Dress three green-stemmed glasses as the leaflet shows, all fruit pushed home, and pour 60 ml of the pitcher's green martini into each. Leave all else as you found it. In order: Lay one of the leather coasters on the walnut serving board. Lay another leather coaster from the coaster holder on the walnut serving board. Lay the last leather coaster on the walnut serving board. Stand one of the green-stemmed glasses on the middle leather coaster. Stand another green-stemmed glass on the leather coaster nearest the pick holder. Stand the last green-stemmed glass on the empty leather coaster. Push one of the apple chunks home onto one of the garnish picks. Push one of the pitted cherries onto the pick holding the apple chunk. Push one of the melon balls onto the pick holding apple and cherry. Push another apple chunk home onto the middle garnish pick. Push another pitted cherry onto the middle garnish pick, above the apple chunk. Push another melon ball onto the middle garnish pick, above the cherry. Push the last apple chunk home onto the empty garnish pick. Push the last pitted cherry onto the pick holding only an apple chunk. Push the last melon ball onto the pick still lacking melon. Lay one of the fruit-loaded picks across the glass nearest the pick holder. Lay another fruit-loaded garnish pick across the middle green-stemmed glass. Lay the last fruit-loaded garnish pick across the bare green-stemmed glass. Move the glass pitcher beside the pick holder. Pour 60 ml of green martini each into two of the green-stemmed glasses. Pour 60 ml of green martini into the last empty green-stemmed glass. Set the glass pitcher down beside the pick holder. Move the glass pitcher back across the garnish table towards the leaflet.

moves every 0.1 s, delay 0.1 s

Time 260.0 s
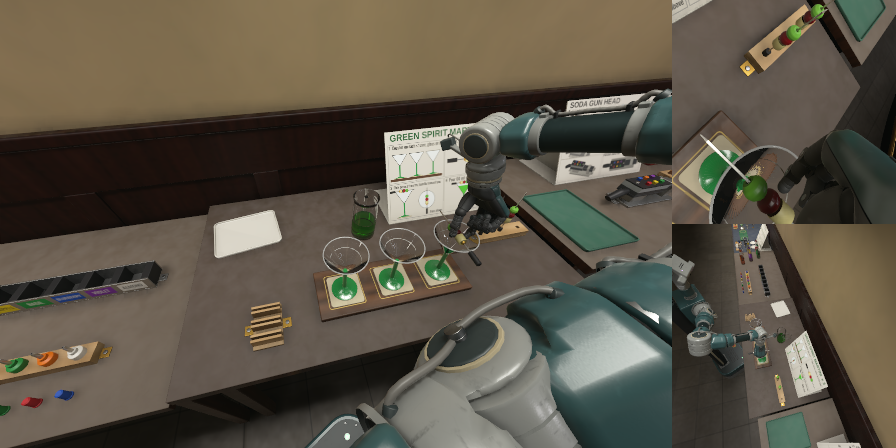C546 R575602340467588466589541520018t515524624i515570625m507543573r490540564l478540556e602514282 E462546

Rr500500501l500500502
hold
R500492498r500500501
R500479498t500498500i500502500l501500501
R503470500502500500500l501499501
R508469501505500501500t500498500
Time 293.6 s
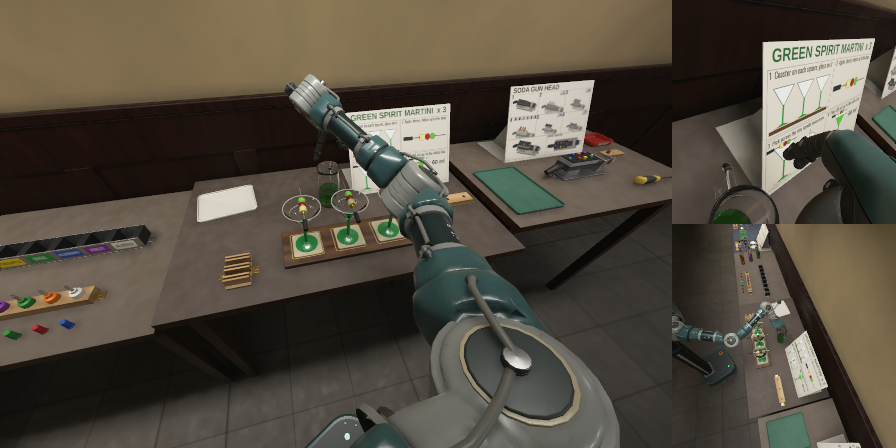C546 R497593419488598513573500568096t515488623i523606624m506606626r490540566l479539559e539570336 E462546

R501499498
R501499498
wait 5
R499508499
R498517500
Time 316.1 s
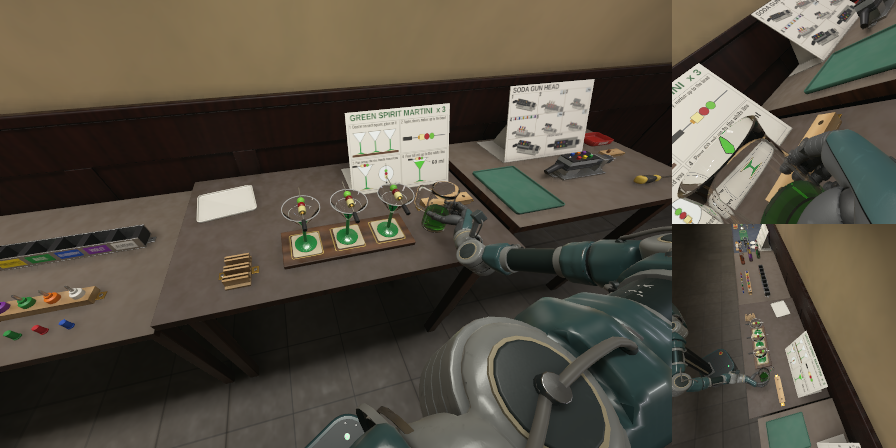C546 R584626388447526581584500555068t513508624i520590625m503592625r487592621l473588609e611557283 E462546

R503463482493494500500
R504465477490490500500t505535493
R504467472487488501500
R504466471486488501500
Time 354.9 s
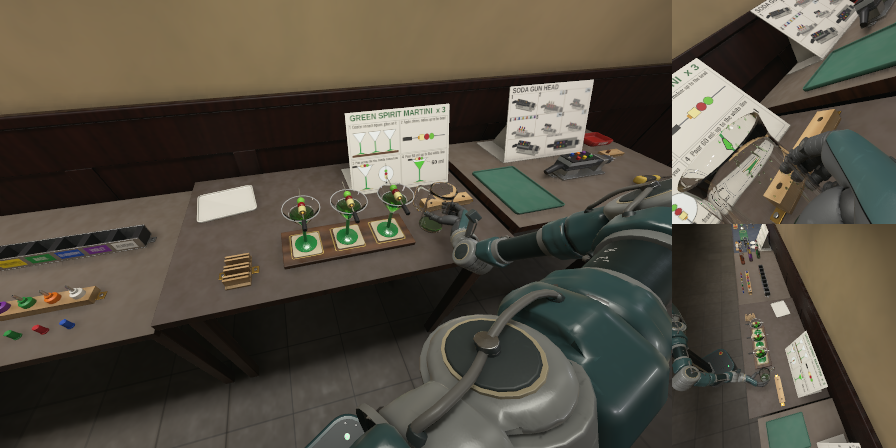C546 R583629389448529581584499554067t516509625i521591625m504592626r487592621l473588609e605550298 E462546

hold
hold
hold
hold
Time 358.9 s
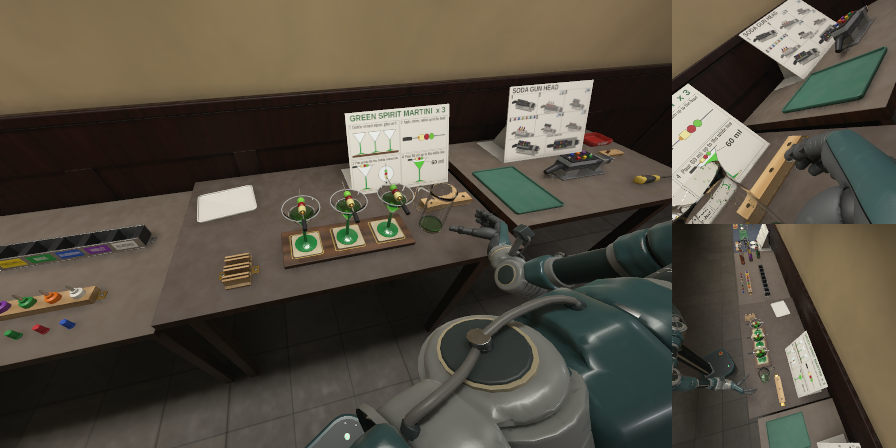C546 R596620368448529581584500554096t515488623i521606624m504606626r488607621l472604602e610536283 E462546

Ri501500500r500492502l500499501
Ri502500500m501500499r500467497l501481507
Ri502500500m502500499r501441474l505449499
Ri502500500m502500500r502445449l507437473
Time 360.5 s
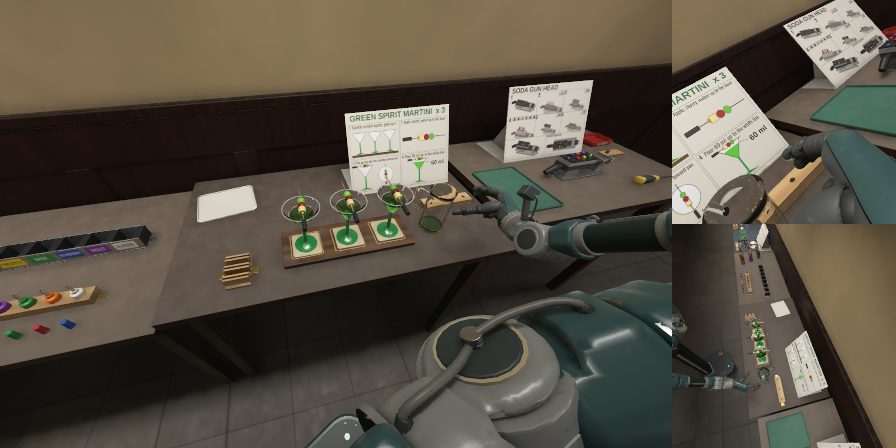C546 R593605375443550565571491570096t515488623i524606624m506606626r490540567l479538560e609523274 E462546

R493478512492489487500
R494482511493488487500
R493487510493489488500e510518488
R496490509494491488500e519540482
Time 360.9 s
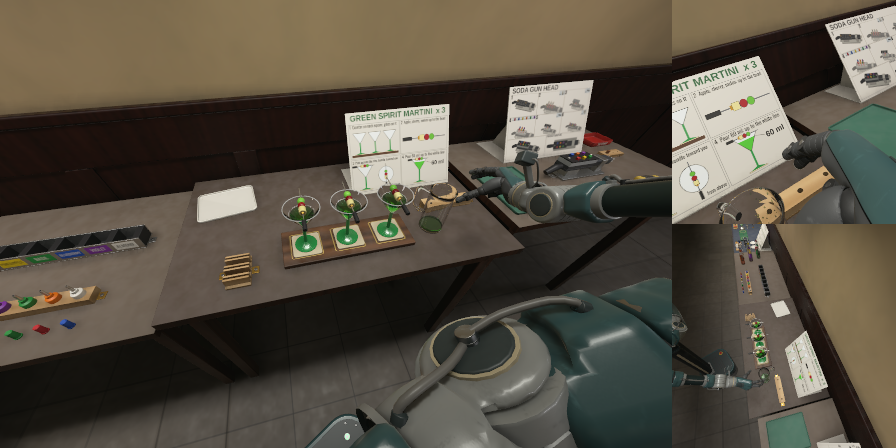C546 R591597379444566549557487581096t515488623i524606624m506606626r490540566l478539560e607518271 E462546

R497492508495492489500e522555481
R495494508494491489500e516549493
R492495508493489488500e506529508
R491496509492489487500e501516515
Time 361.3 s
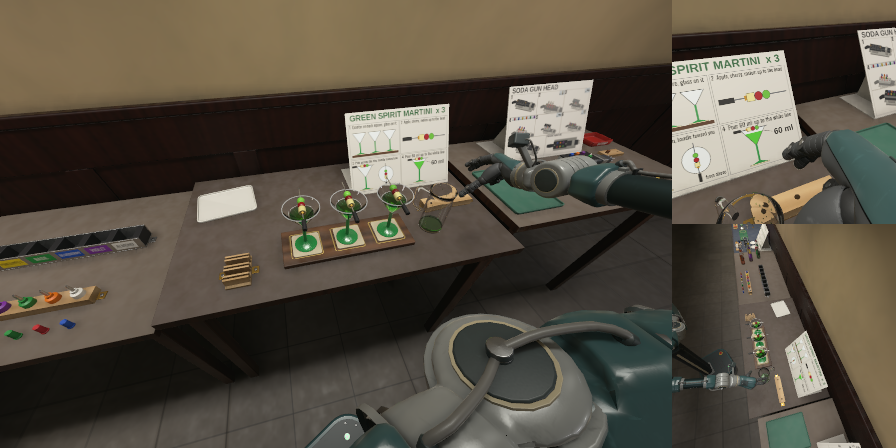C546 R591594383450578537543486589096t515488623i524606624m506606626r490540566l478539560e614534265 E462546

R492498509492489487500e498509520
R493498509493489487500e497506522
R494499508493489487500
R494498508493489487500
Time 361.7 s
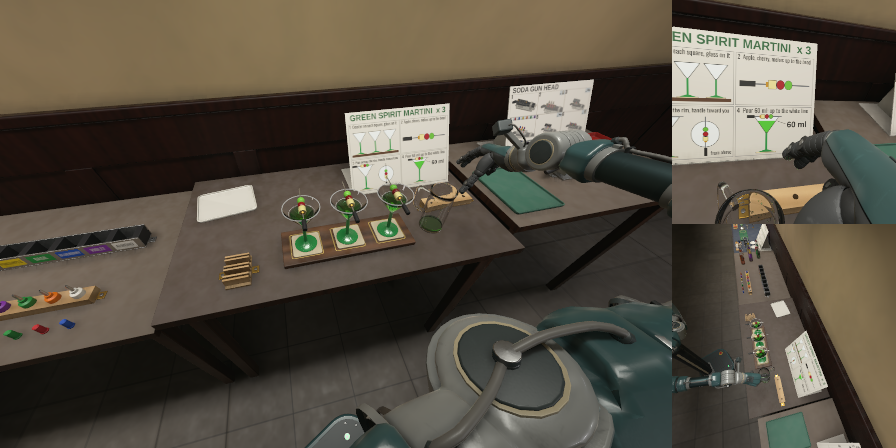C546 R589593386461590520526490596096t515488623i524606624m506606626r490540566l478539560e614538272 E462546

R493499508492489487500
R493499508493489487500
R494499508494490488500
R496499504496494492500
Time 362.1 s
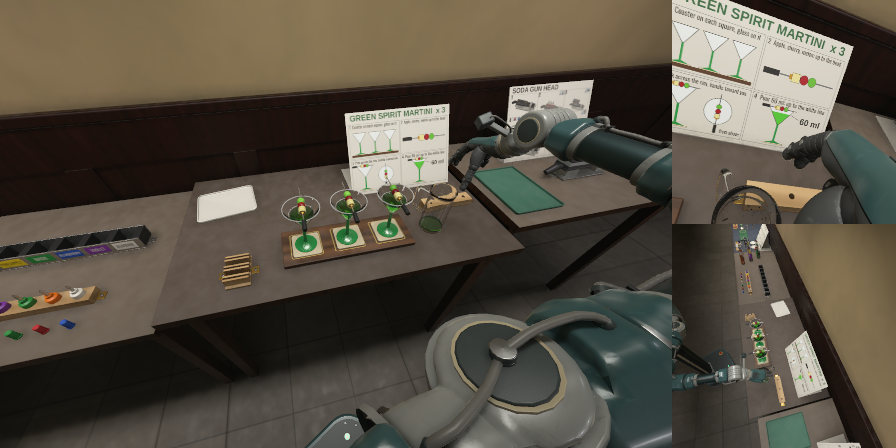C546 R587593389476597505509497600096t515488623i524606624m506606626r490540566l478539560e611539280 E462546

R498499501
hold
hold
hold
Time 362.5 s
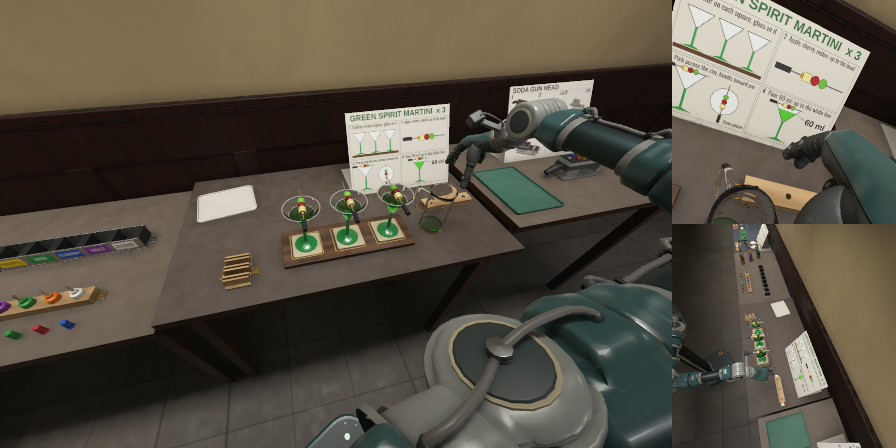C546 R587593390483599501504500600096t515488623i524606624m506606626r490540566l478539560e610540284 E462546

hold
R497509499
R495518499
R494524498
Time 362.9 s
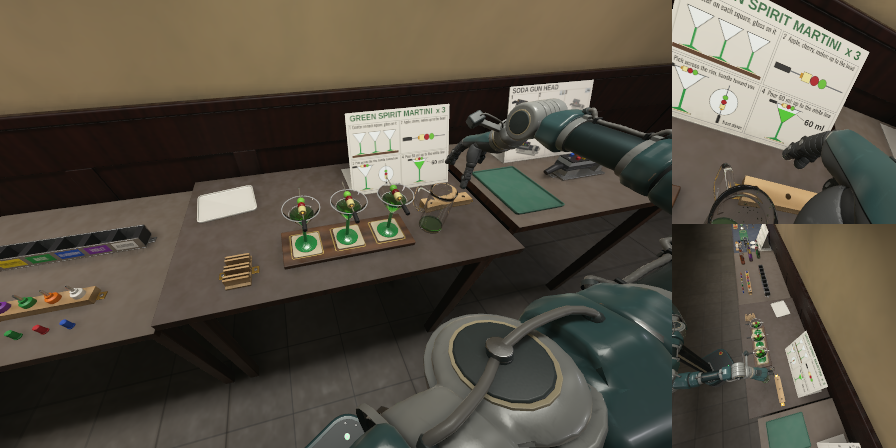C546 R586594390483599501504500600096t515488623i524606624m506606626r490540566l478539560e610540284 E462546

R494523499
R494522499
R495520499
R496518499
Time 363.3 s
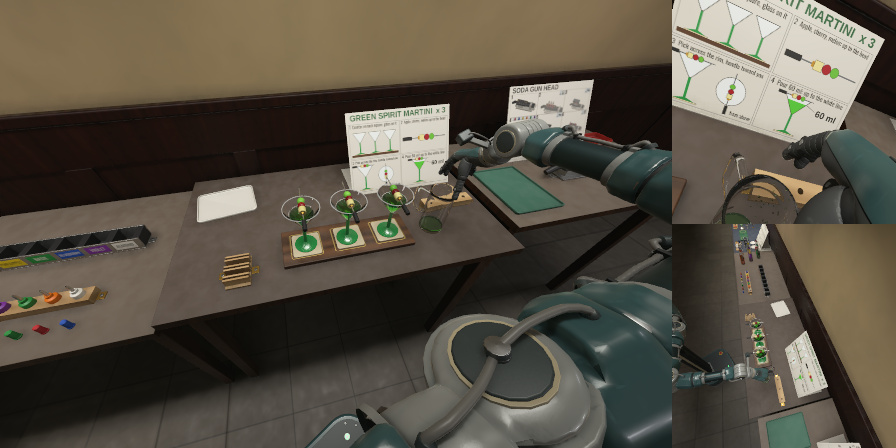C546 R584604390483598501504500600096t515488623i524606624m506606626r490540566l478539560e610540286 E462546

R497516499
R497510499
hold
hold
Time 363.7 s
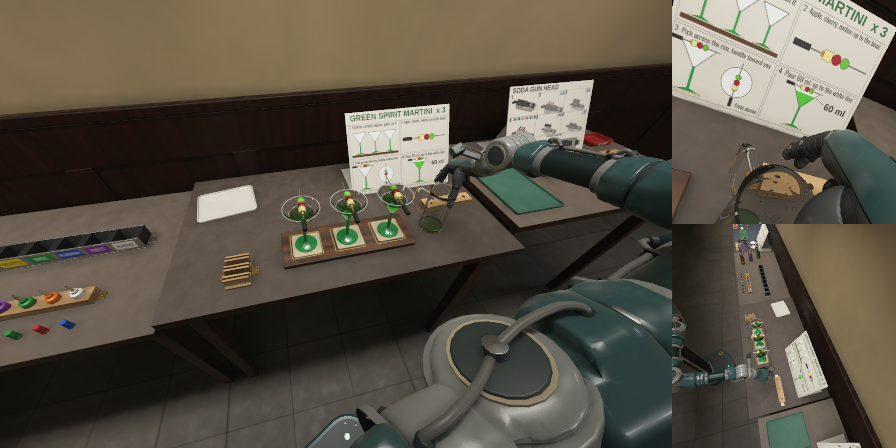C546 R583611390483598501504500600096t515488623i524606624m506606626r490540566l478539560e609541287 E462546

Rt500503501i500493501m500497500
Rt500505501i500491501m500495500
Ri500492501
Rt500505501i500494500m500496500
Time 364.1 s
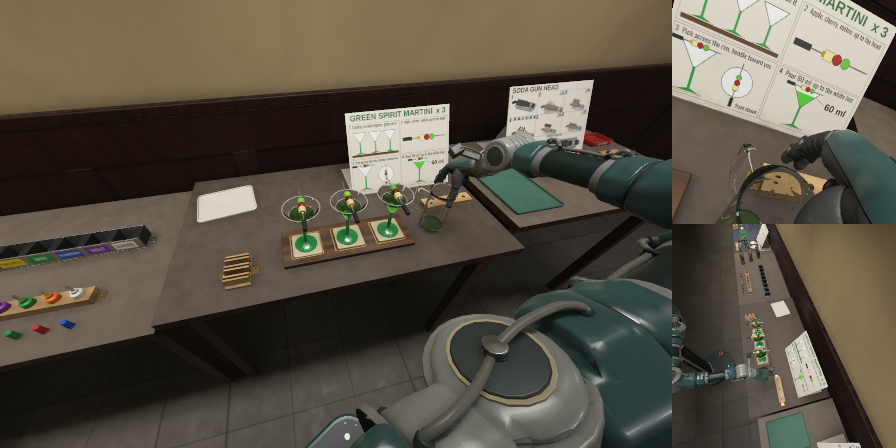C546 R583611390483599501504500600096t515490624i524599625m506604625r490540566l478539560e609541287 E462546

Rt500506500i500495500m500496500
Ri500495500m500495500
Rt500504500i500495500m500495500
Rt499505500i500495500m500495500
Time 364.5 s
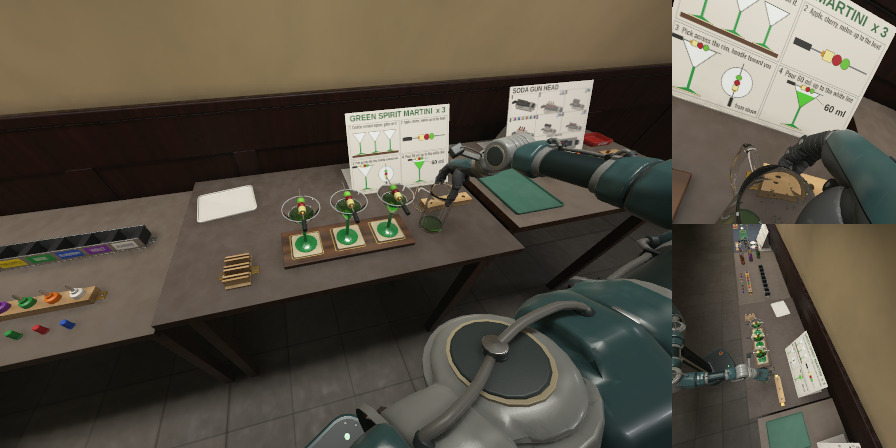C546 R583611390483598501504500600083t516498624i524592625m506598625r490540566l478539560e609541287 E462546

Rt499505500i500495500m500495500
Rt500505500i500499500m500495500
Rt500499500m500495500
Rt500499500m500495500
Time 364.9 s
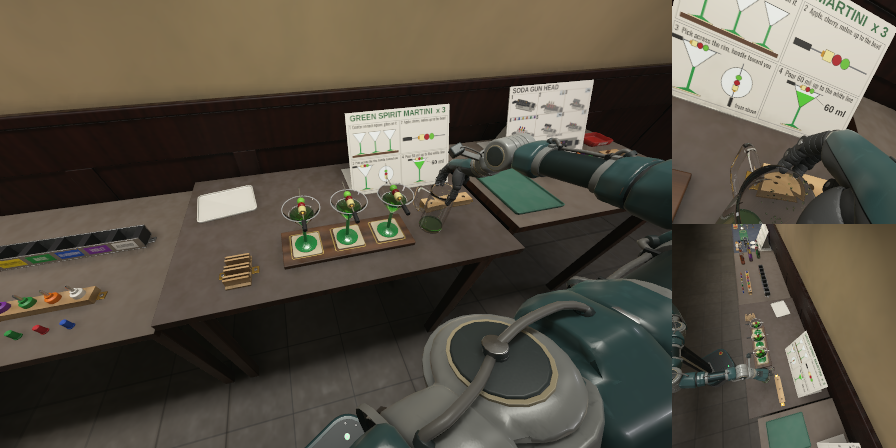C546 R583611390483598501504500600074t515501624i524589625m506592625r490540566l478539560e609541287 E462546

Rm501495500
Rt500506501i500497501m500498500
Rt501519500i499491500m500493499r500500497l501500498
R499499498t501531498i499485500m500487498
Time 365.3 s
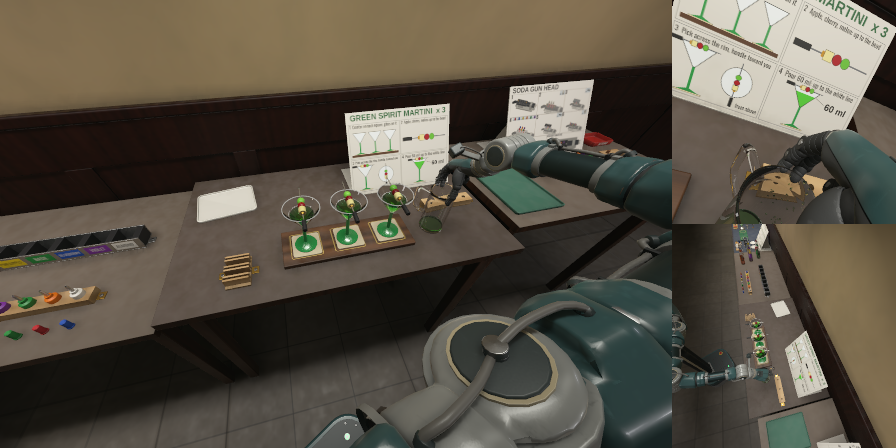C546 R583611390483598501504500600074t515500624i524589625m506589626r490540566l478539560e609541287 E462546

Rt502534497i499483499m500484497r500500497l501500497
Ri499481499m500483497r500500497
Rr500500497l501500498
Rt502532496m500483497r500500497l500500498
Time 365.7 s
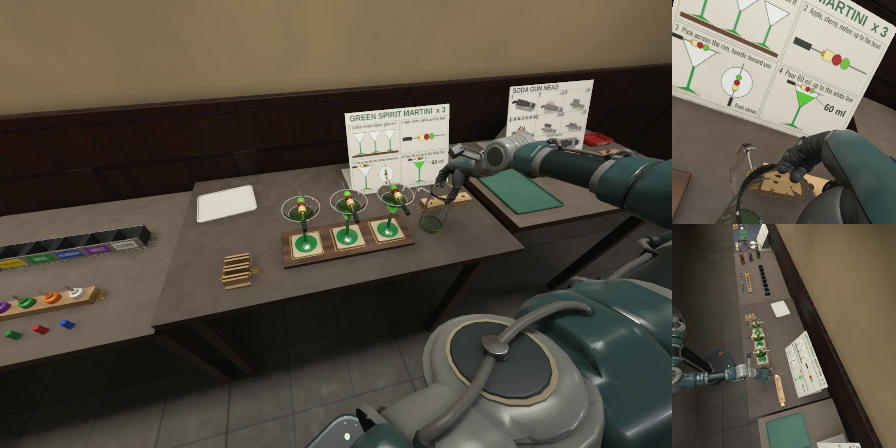C546 R583611390483598501504500600069t515504625i524588626m506588625r490540563l479539557e609541287 E462546

Rr500500497l500500498
hold
Rr500501497l500501498
R499498498
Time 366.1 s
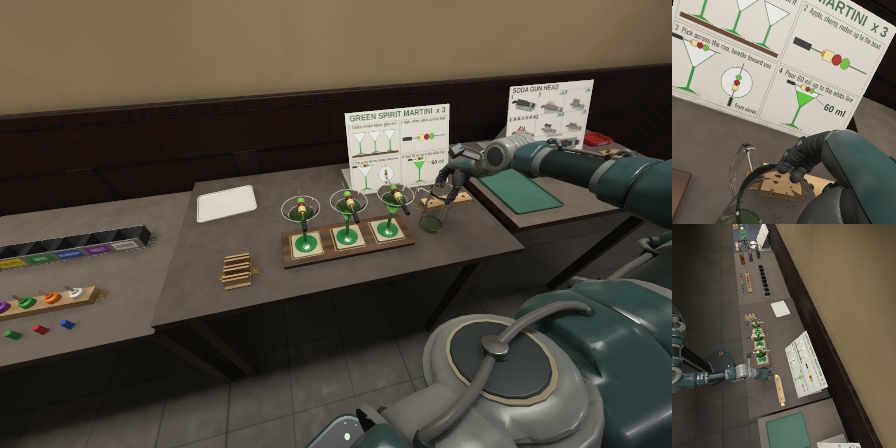C546 R583611390483598501504500600069t515504624i524588626m506588625r490539560l479539554e609541287 E462546

hold
Rr500501499l500501498
hold
hold
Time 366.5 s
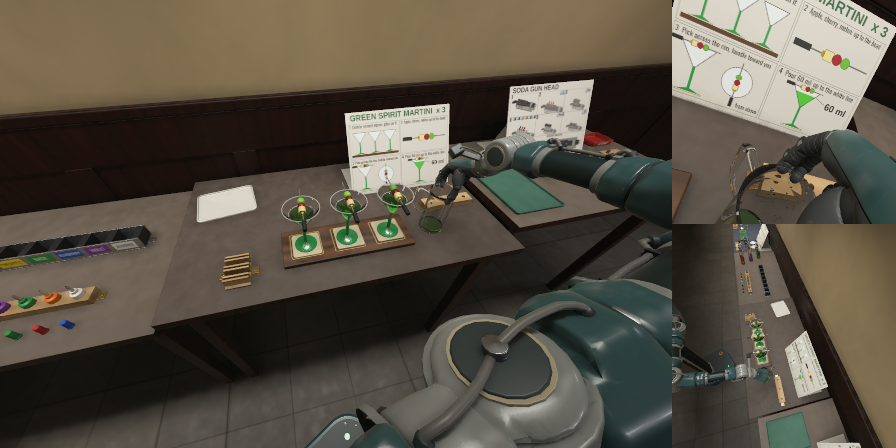C546 R583611390483598501504500600069t515504624i524588626m506588625r490541557l478541552e609541287 E462546

R499488498r500501499
R499476498
R499461499500502500500
R498451498500503500500r499501499
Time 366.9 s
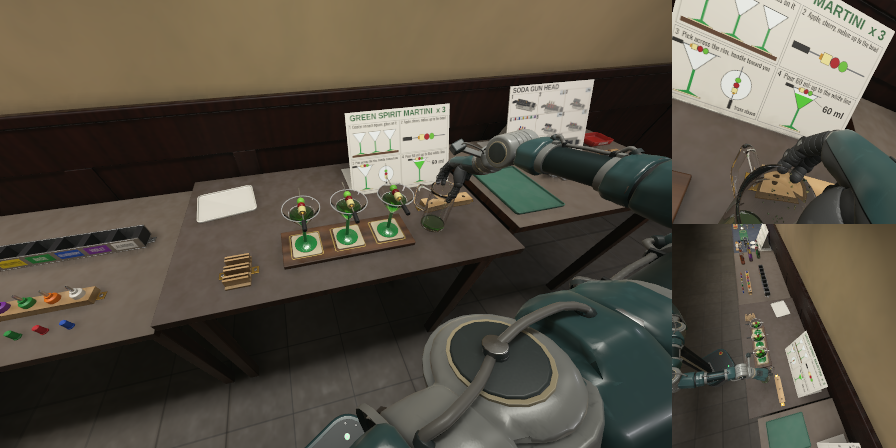C546 R583607390483599501504500600069t515504624i524588626m506588625r490542556l478541551e609540286 E462546

R497444499500505500500
R496441499500506500500
R495441500500507501500
R494443501501507501500e497502508
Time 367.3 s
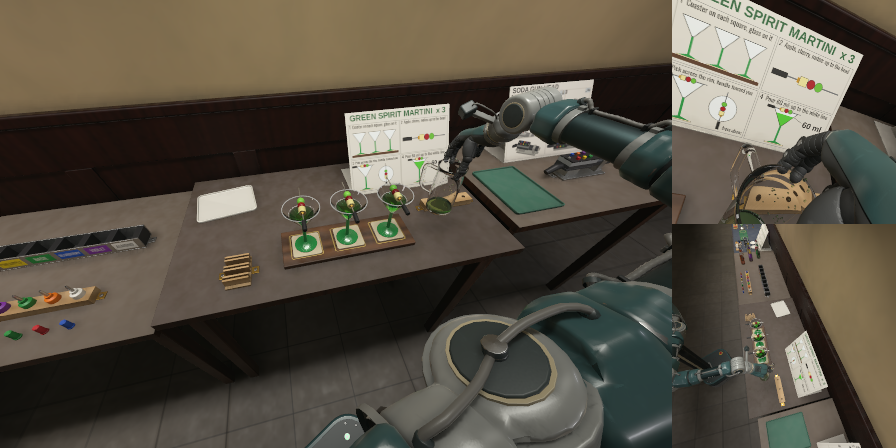C546 R582586390483599501510500599069t515504624i524588626m506588625r490542556l478541551e610537284 E462546

R489448502500507500500
R483454504500507500500
R476462506500507500500
R471468509500507500500
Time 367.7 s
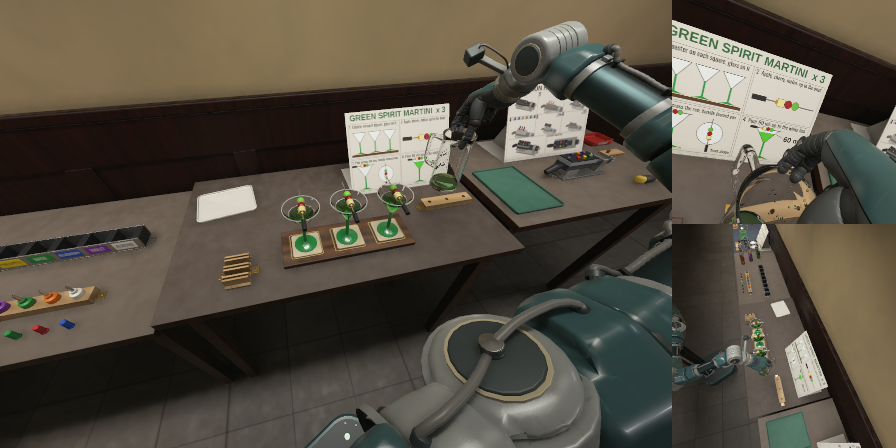C546 R578565392483599503521500598069t515504624i524588626m506588625r490542556l478541551e607538289 E462546

R465474511500506500500
R460480513500506500500
R456487514500507500500t504532496r500501500e455552561
R452493516500508500500e444544557
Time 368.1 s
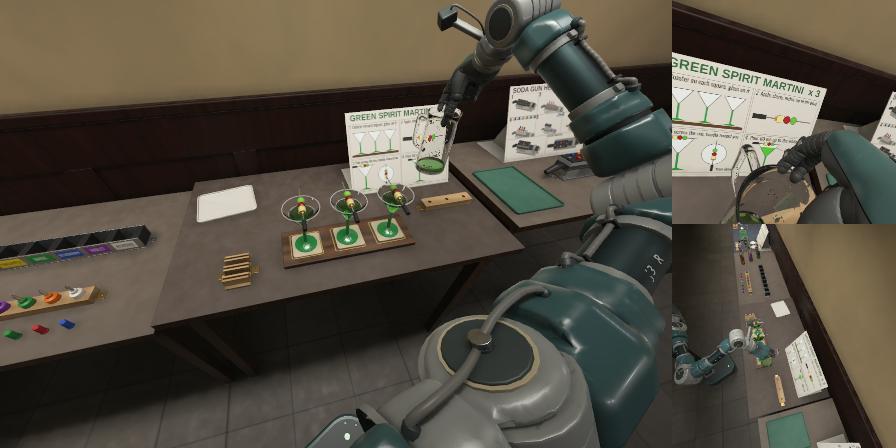C546 R565554396484599505530500596069t515504624i524588626m506588625r490542556l478541551e599548306 E462546

R446493517501507500500e443526547
R443495517501506500500
R443496517501506499500
R444497517500507499500
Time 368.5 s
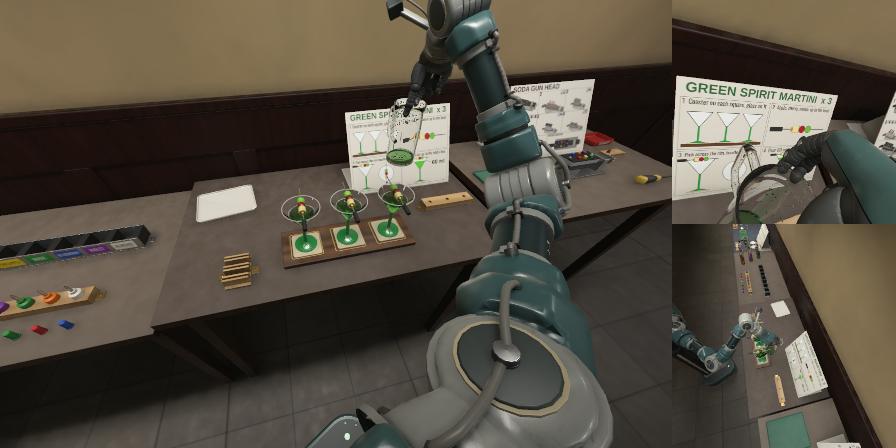C546 R545553403483598506540501592069t516504624i524588626m506588625r490543556l478541551e576560325 E462546

R445498517500507500500
R446499517501507500500
R449503515501507500500
R453507514501507500500
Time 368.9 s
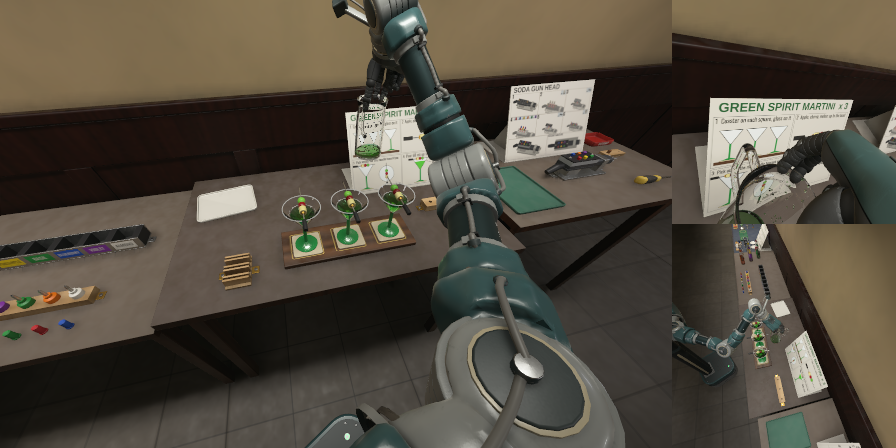C546 R522553411485599508549501587069t516504624i524588626m506588625r490543556l478541551e555559335 E462546

R459513512501507500500t501532497i498482499
R464518511501507500500
R469525509501507500500
R475531507500507500500
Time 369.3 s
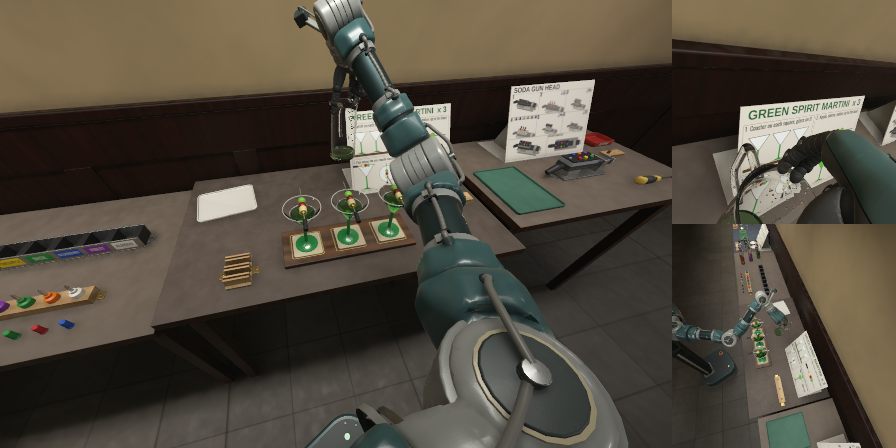C546 R505558417486599509557500582069t516504624i524588626m506588625r490543556l478541551e540559338 E462546

R482539504500506500500e488515499
R487545502501507500500e495519498
R493551500501507500500
R495554499500507500500
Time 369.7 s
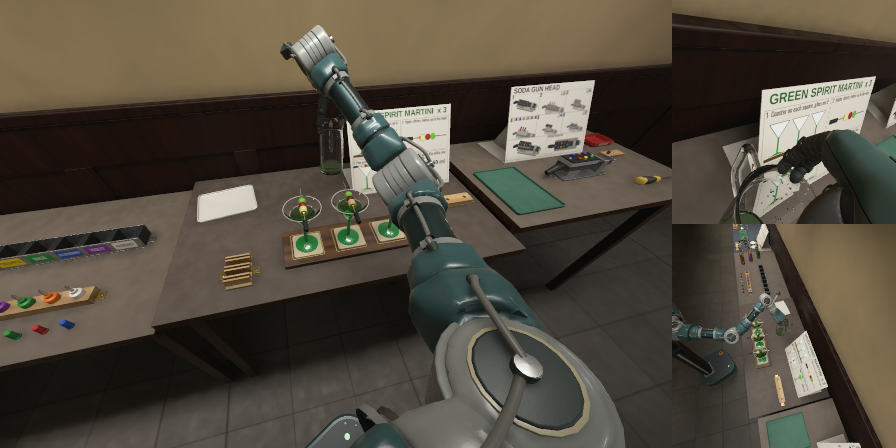C546 R497575420487599511565500576069t515504624i524588626m506588625r490543556l478541551e534565337 E462546

R497555499500507500500
R497553499500506500500
R498543498501504500500
R499529498501502500500
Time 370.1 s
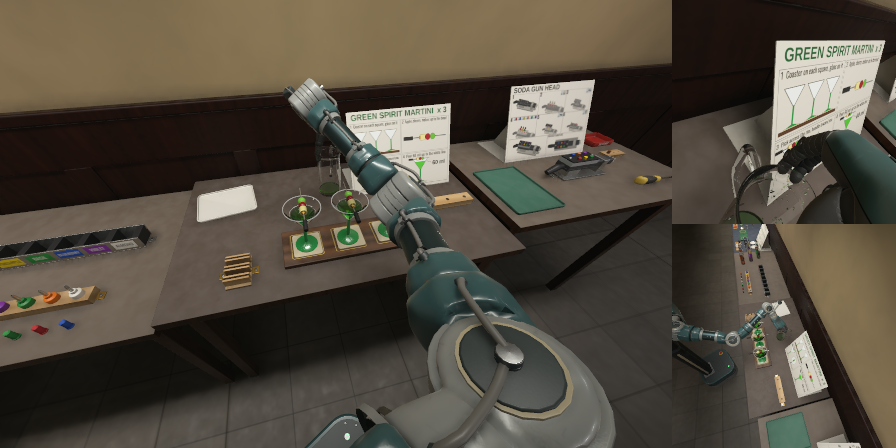C546 R495598421488599512572500570069t515504624i524588626m506588625r490543556l478541551e534576335 E462546

R500513498
hold
hold
hold
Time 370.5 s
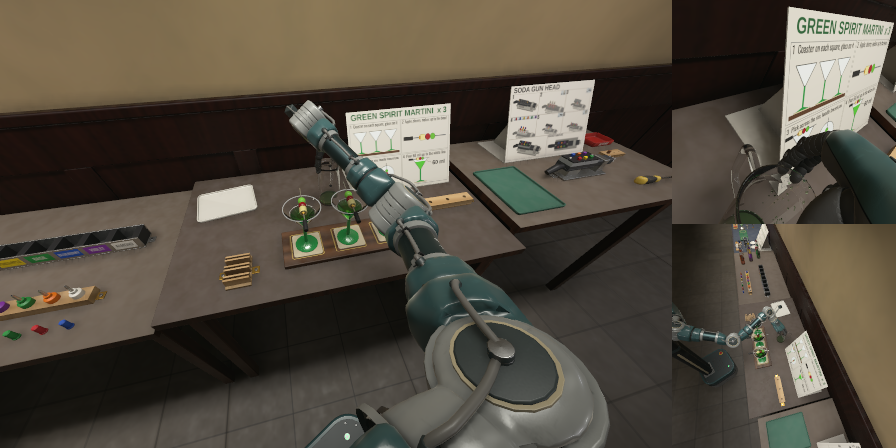C546 R495607421488598513573500568069t515504624i524588626m506588625r490543556l478541551e534580334 E462546

hold
hold
R501497498
hold
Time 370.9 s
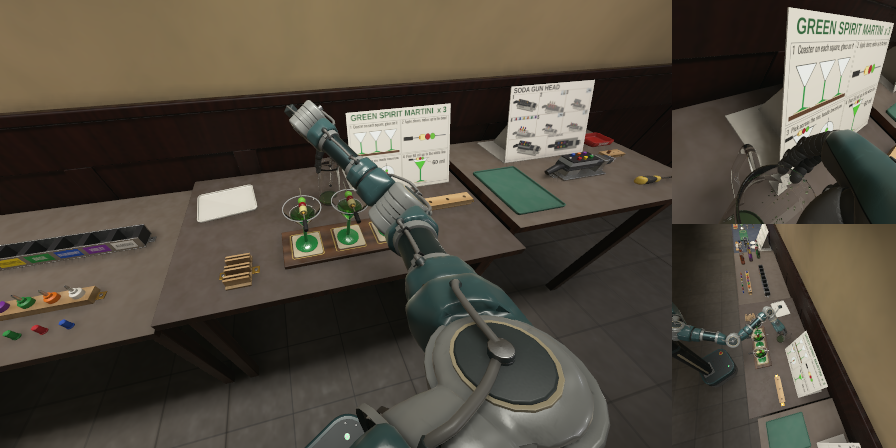C546 R495607421488598513573500568069t515504624i524588626m506588625r490543556l478541551e534580334 E462546

hold
hold
hold
R500499497
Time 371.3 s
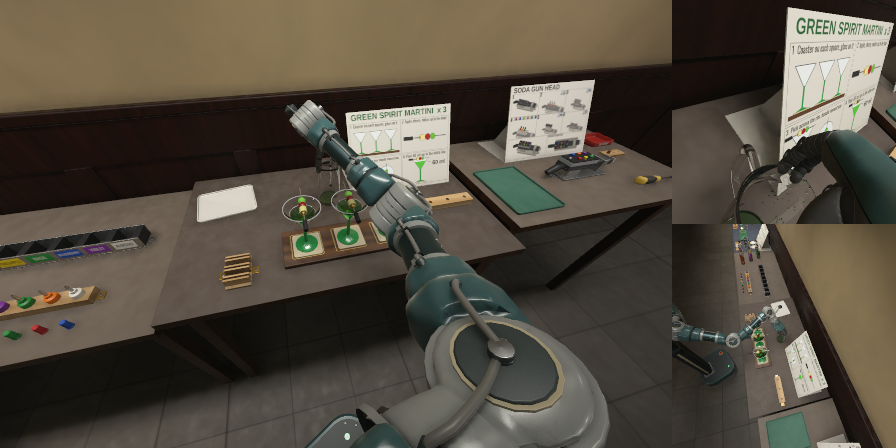C546 R495607421488598513573500568069t515504624i524588626m506588625r490543556l478541551e534580334 E462546

R500502497
R500504498
R500504498
R500503498
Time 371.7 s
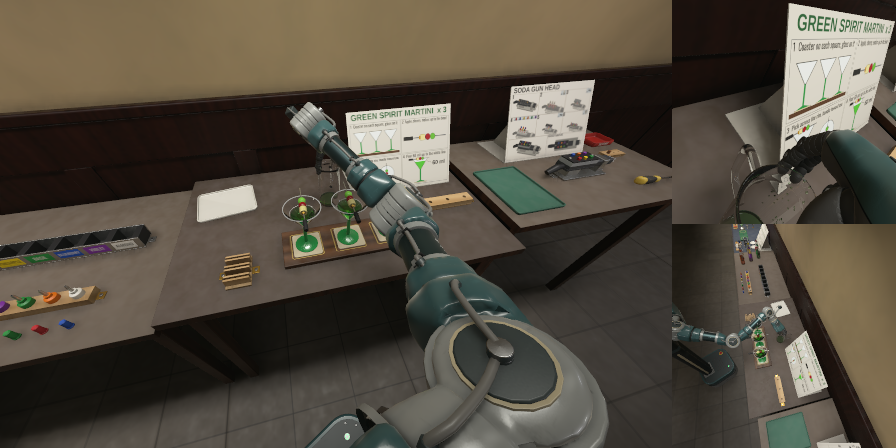C546 R495608421488599513573500568069t515504624i524588626m506588625r490543556l478541551e534581334 E462546

R500503498
R500503498
R500504498
R500497498
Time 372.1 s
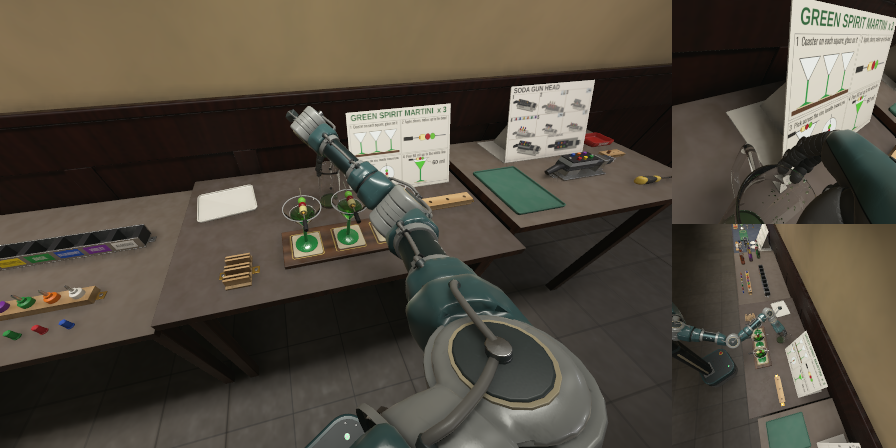C546 R495610421488598513573500568069t515504624i524588626m506588625r490543556l478541551e534582333 E462546

hold
hold
hold
hold
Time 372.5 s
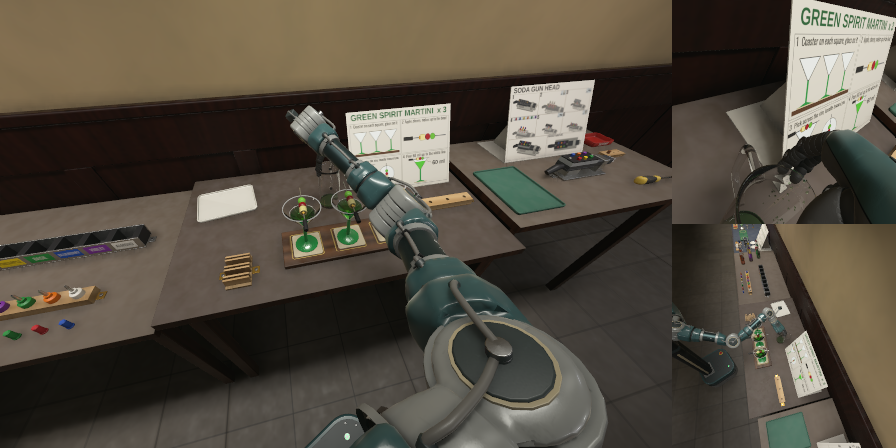C546 R495610421488599513573500568069t515504624i524588626m506588625r490543556l478541551e534581333 E462546

hold
R500499498t501520499i499489499m500490499
Rt500503500i500498500m500498500
Rt500499500i500501500m500501500
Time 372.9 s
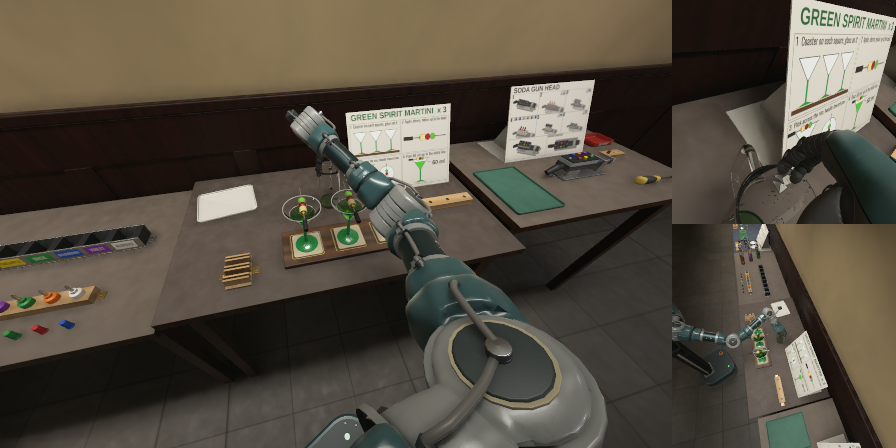C546 R495610421488598513573500568069t515504624i524588626m506588625r490543556l478541551e534582333 E462546

Rt500499500i500502500m500502500
Rt500499500i500502500m500502500
Rt500499500i500503500m500502500
Rt501494500i500507500m500507500r500498502l500499501
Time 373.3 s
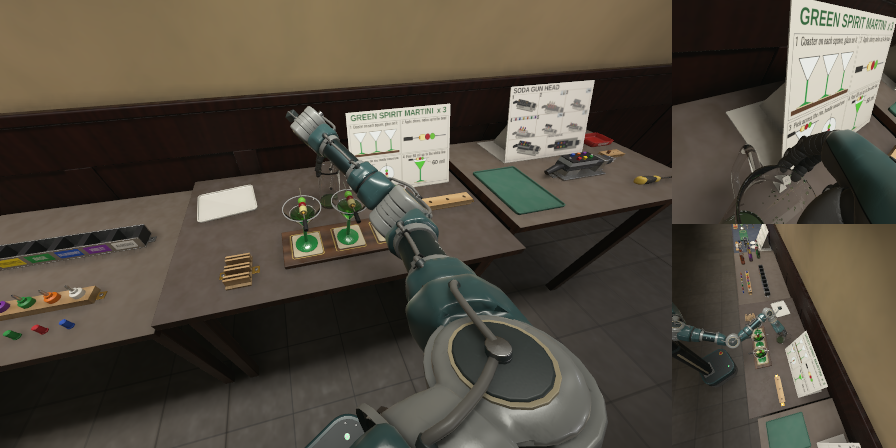C546 R495610421488598513573500568074t515501624i524590625m506590625r490543556l478541551e534582333 E462546

Rt501489500i500509501m500512500r500497504l500499503
Rt501487498i500512499m500514500r500498507l501497504
Rt500492499l501499505
Ri500504499r500500504
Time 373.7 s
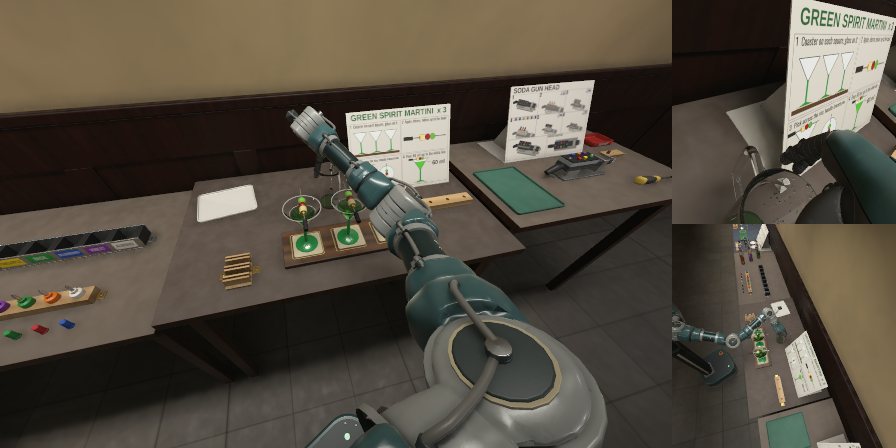C546 R495610421488598513573500568096t515490624i524602626m506602625r490540560l478540554e534582333 E462546

Rt499500500l501500503
Rt500501500r500500502l500500502
Rr500500502l500500502
hold
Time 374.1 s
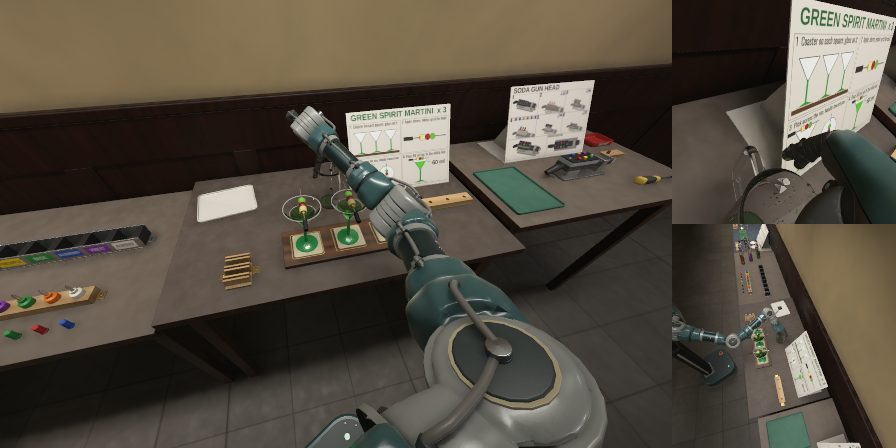C546 R495610421488598513573500568096t515487623i524605624m506606625r490540564l479539558e534582333 E462546

hold
hold
hold
hold
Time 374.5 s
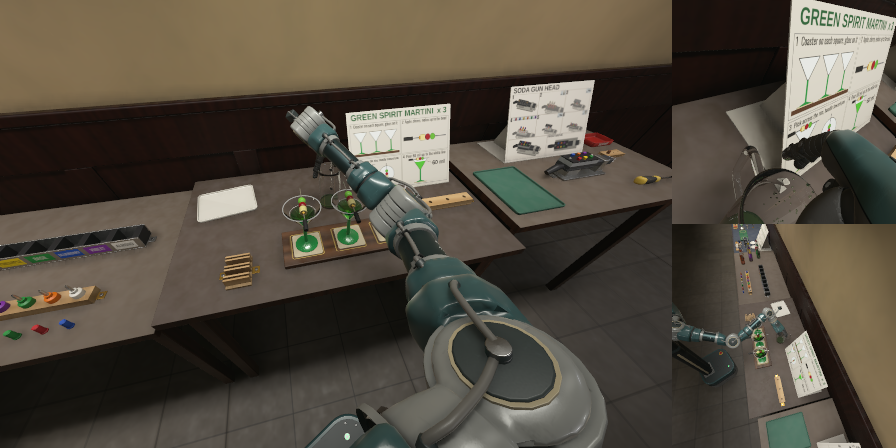C546 R495610421488598513573500568096t515488623i524605624m506606625r490540566l478539559e534582333 E462546

hold
hold
hold
R501489497
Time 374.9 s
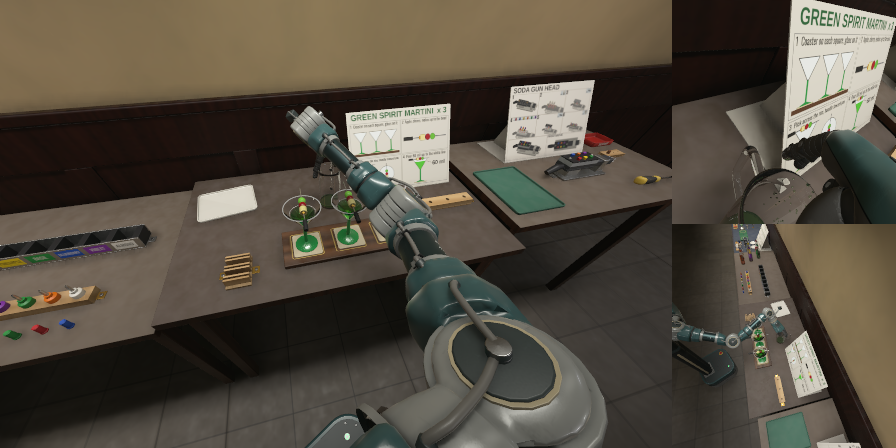C546 R495610421488598513573500568096t515488623i524605624m506606625r490540566l478539559e534582333 E462546

R502477495
R504466494
R505462492
R504458489
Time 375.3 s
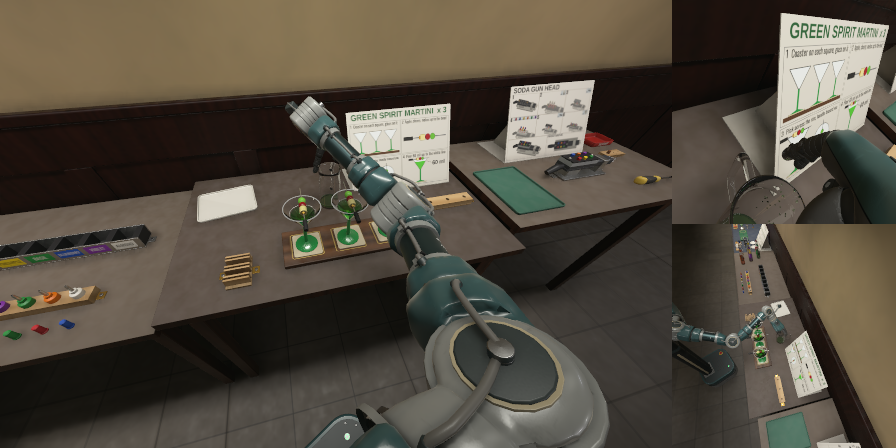C546 R496602420488598513573500568096t515488623i524605624m506606625r490540566l478539559e535579334 E462546

R504458486
R503464486
R503472489
R501484493
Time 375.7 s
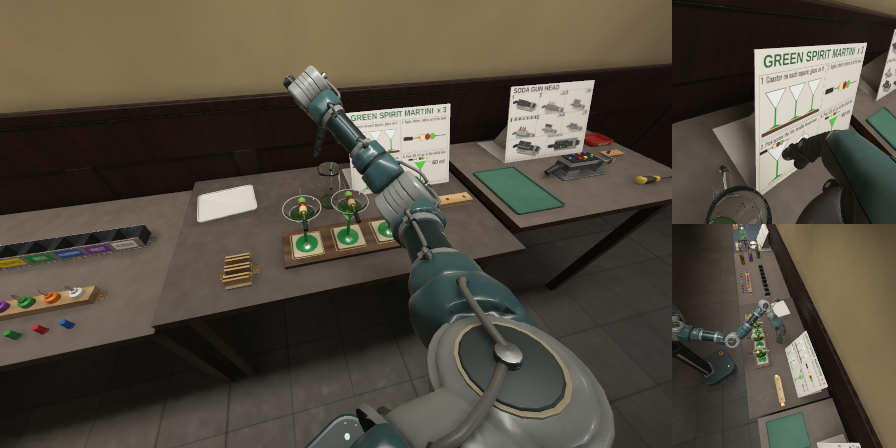C546 R498586416488598513573500568096t515488623i524605624m506606625r490540566l478539559e536574336 E462546

hold
hold
hold
hold
